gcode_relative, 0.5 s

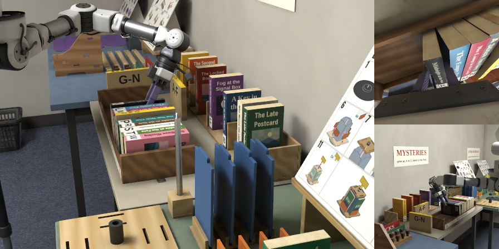R 652 2 102, -50 -13 -86, -2 -99 16, 36. Base. Camera 356 -1510 630, 25 89 -37, 96 -28 -2

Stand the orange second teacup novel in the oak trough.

G91 G1 X15.2 Y27.1 Z35.7 A0.8 B-9.2 C1.3 S35.8
